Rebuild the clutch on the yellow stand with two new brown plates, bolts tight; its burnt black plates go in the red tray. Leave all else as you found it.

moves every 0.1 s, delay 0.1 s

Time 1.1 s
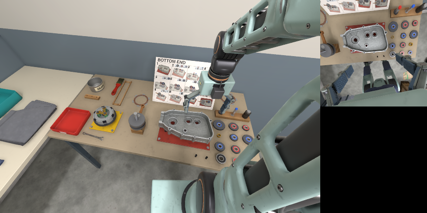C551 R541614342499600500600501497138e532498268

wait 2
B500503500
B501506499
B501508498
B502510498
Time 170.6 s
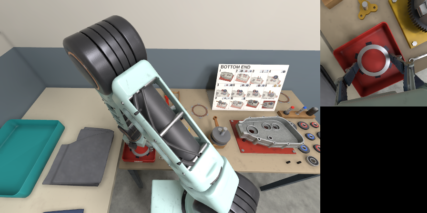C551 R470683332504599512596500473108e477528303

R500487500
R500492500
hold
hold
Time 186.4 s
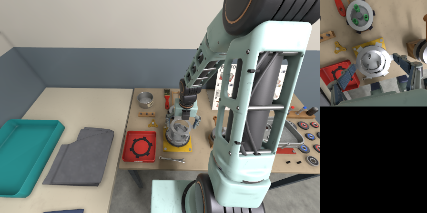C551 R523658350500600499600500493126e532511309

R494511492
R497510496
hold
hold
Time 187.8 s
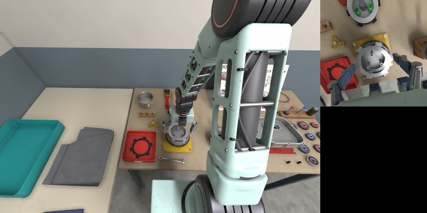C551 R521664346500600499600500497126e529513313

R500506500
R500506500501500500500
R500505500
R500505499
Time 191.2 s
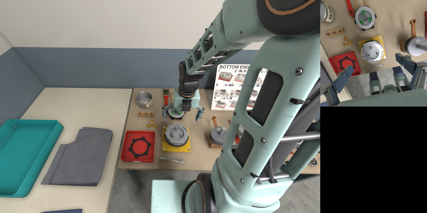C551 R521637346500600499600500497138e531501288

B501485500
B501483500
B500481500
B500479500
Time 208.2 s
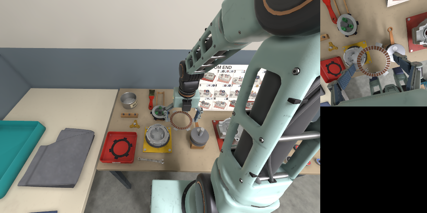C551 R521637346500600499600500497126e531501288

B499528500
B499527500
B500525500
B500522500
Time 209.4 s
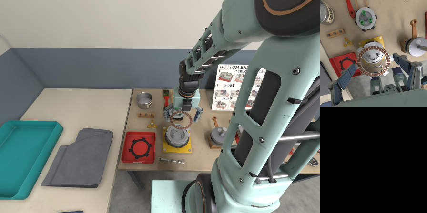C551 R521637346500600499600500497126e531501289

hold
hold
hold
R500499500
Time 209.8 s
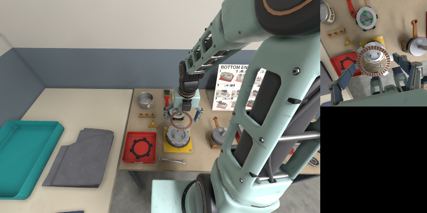C551 R521637346500600499600500497126e531501288

R500502499
R499519498
R499539498
R499548498
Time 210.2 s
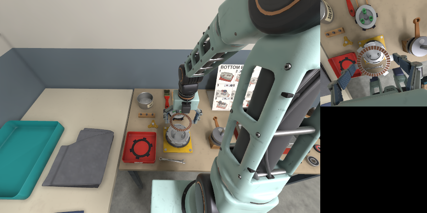C551 R521645346500600499600500497126e530504296

R499546498
R499538497
R500526498
R500513499501499500500
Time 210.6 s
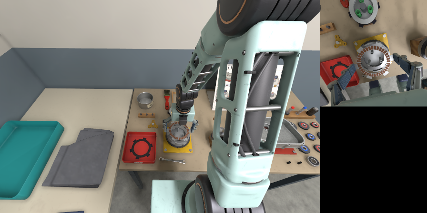C551 R521662345500600499600500497126e529511310

hold
hold
hold
hold
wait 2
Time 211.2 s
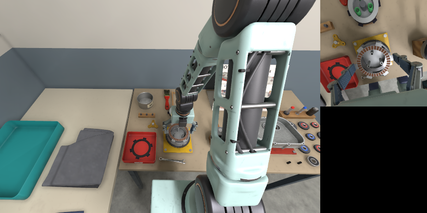C551 R521663345500600499600500498126e529512311

R500501500
R501504501
R501506501
R501506501
R501505501
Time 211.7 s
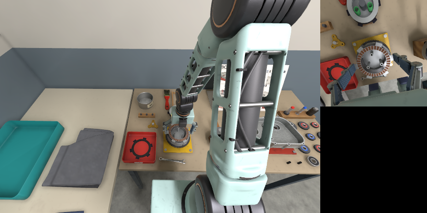C551 R521664345500600499600500498126e529513312

R500505501501500500500
R500505500
R500505499
R500506500
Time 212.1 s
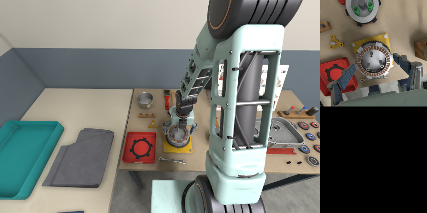C551 R521667345500600500600500498126e528514314

R500505500
hold
hold
R500500500
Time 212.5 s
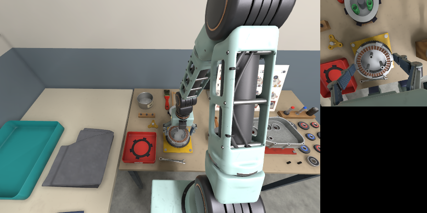C551 R521668345500600500600500498126e528515316

hold
R500500500500500500512
hold
hold
hold
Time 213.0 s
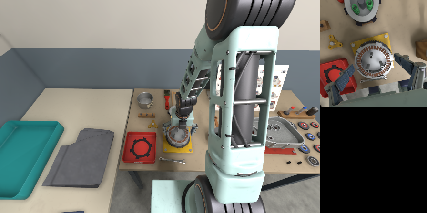C551 R521668345500600500600500498137e528515316

hold
hold
R500490500
R500481500499500500500
R500477500
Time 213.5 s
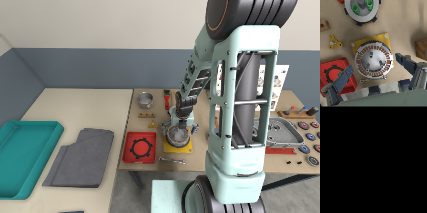C551 R521667345500600500600500498138e528514314

R500479501
R500487500
hold
hold
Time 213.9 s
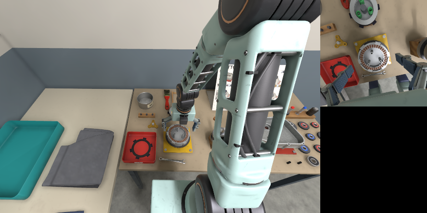C551 R521658345500600500600500498138e530510307

hold
R500491501500500500460
R500482504500500500460
R501480518500501500460
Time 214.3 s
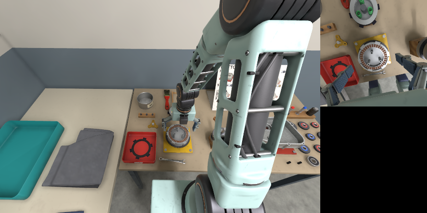C551 R521657345500600499600500498138e530509305

R502485533500501500460
R503493543499500500460
R503501546499500500460
R503507548500500500460
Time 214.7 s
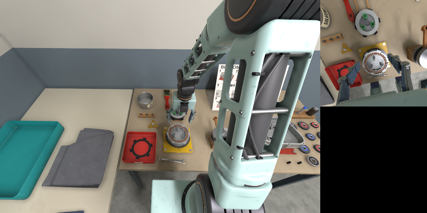C551 R522650358500600499600500497090e531510307

R503510547501500500460
R503512546501500500466
R503515545
R503521541
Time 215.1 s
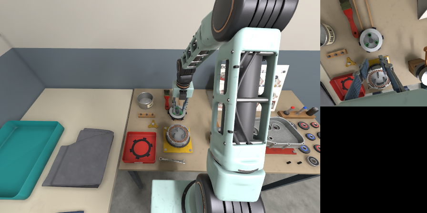C551 R523655381499600498600501497027e532522324

R503526534
R501525521
R500521509
R500511502
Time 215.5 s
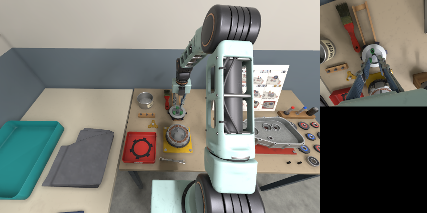C551 R524666393499600498600501497027e532533333

R500503500
hold
hold
hold
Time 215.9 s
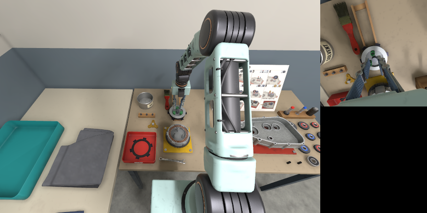C551 R524667393499600499600501497027e532533334

hold
hold
R500506500
R501511501
R501513501
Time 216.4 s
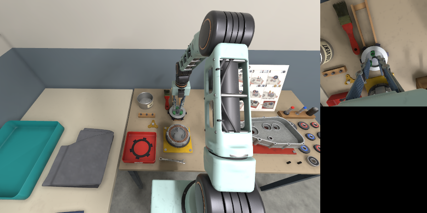C551 R524669393499600499600501497027e532534334

R501511500
R500511499
R500510500
R500506500
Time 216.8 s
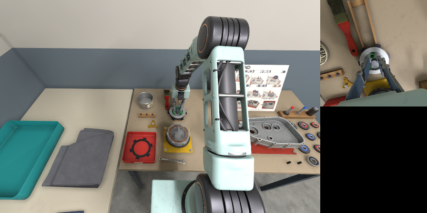C551 R524674393499600499600501497027e532537336

hold
hold
R500500500
R500500500500500500483
hold
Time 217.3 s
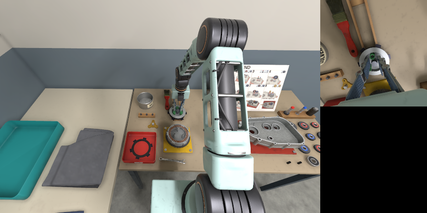C551 R524675393499600499600501497027e532538337

hold
hold
hold
hold
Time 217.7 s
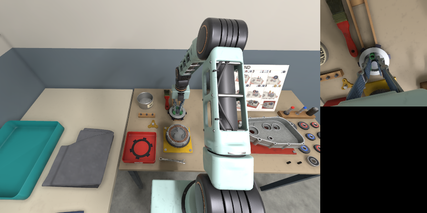C551 R524675393499600499600501497021e532538337

hold
hold
R500490500
R500478499
R499465493
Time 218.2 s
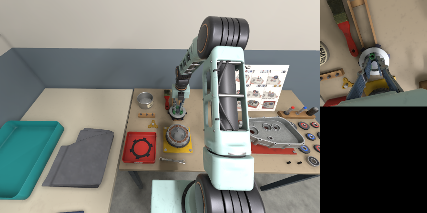C551 R524671393499600499600501497021e532535335

R499458484
R498461471
R497468462
R497475456
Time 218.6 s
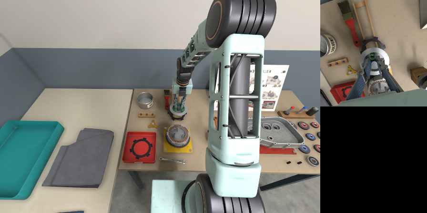C551 R524656384499600500600501497021e532524326

R497480452
R497484451
R497487451
R497493455
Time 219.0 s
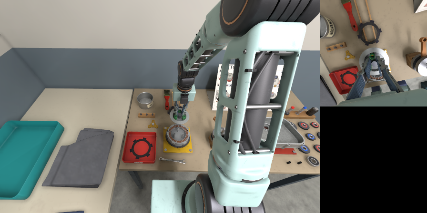C551 R522648363499600500600501497021e531511310

R497499461
R498505473
R499509485
R499511493
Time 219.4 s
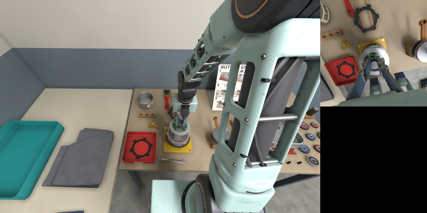C551 R521648349500600500600500497021e530506300

R500510497
R500506499
hold
hold
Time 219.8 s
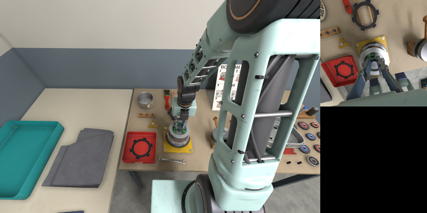C551 R521652347500600499600500497021e530507302

hold
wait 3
R500504499
R499509499
R499511500
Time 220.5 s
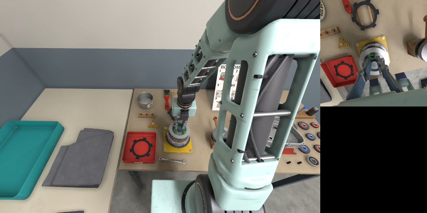C551 R521653347500600499600500497021e530507303

R500511500499500500500
R500510500
R500510500
R500511500
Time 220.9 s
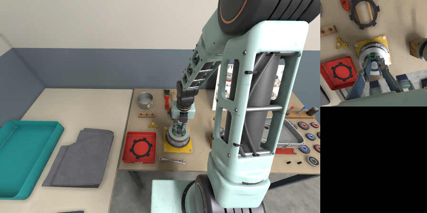C551 R521658347499600498600500497021e529510308

R500511500
R500509500
R500506500
R500503500
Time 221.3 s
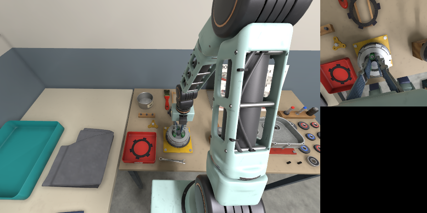C551 R521663347500600498600500497021e529513312

hold
hold
R500500499500500500510
R500500499500500500506
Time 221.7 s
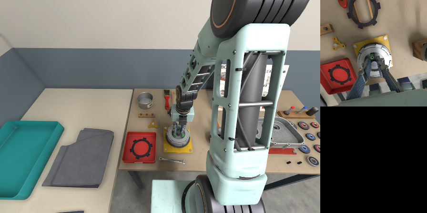C551 R521663347499600498600500497021e529513313

hold
hold
R500499500
R500493500
R500488500
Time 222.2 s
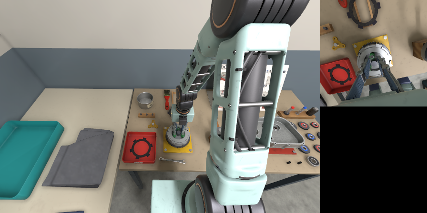C551 R521663347500600498600500497027e529513312

R500485500501500500500
R500486500
R500492500
hold
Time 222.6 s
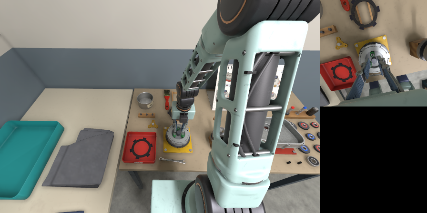C551 R521657347500600499600500497027e529509307

hold
R493493505500500500496
R485487510
R472488519
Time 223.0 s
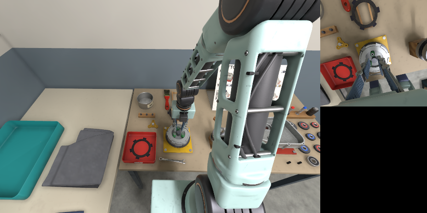C551 R520656348499600499600501497026e529509306

R461493525
R456498529
R455502530e483515520
R457510529
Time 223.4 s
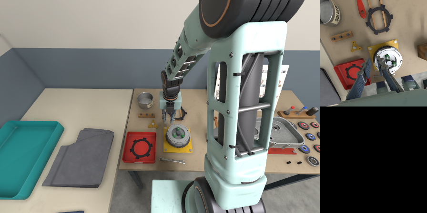C551 R503652360500600499600500497023e520513312

R459519527
R467532521
R478541515
R489538508
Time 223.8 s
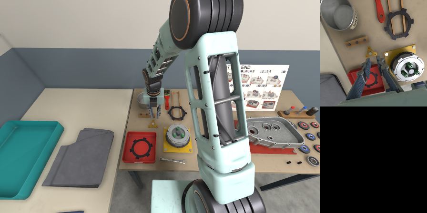C551 R487663370500600498600500497023e511525324

R496529503
R500515500
hold
hold
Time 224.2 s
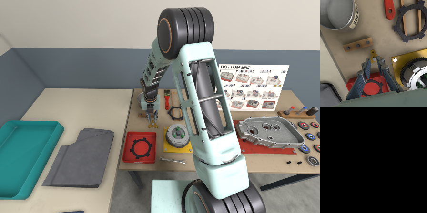C551 R485673371500600499600500497023e509531328

hold
hold
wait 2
R501507501
R502515501
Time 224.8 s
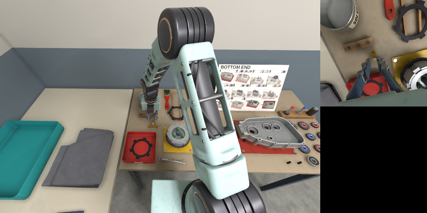C551 R485673371499600499600501497023e509530328

R502518501
R501514500
R500508500
hold
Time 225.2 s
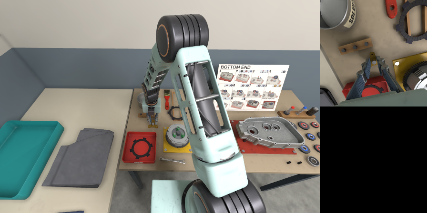C551 R485679371499600499600500497023e508535331

hold
R500500499
hold
hold
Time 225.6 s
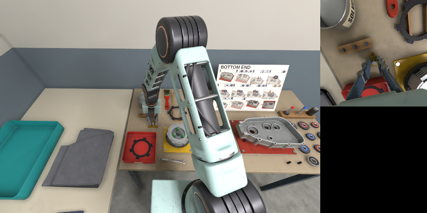C551 R485680371499600499600501497023e508535331

R500500500500500500486
hold
hold
hold
hold
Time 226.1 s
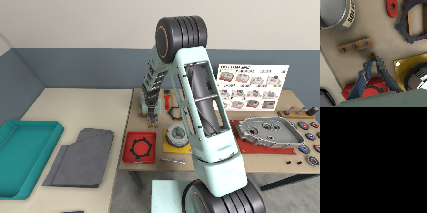C551 R485680371499600499600501497015e507535331

hold
hold
hold
R500490500
R501478500
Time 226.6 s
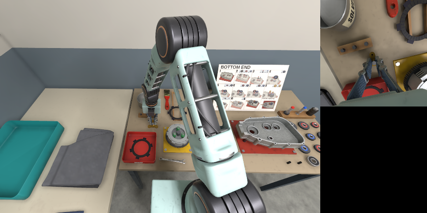C551 R485679371499600499600501497015e508534330

R505465497
R510457493
R519457487
R527462481
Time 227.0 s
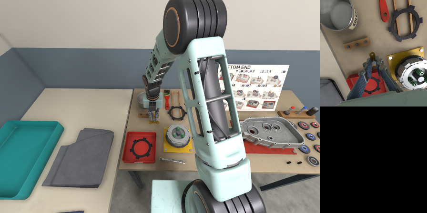C551 R488664369499600500600501497015e512525324

R534469477
R538475474
R539479473
R540482473
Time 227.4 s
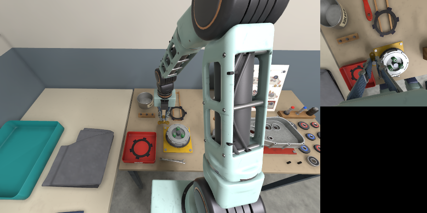C551 R506650357499600500600501497015e524510307

R539492473
R537503475
R525513484
R512517493500499500500
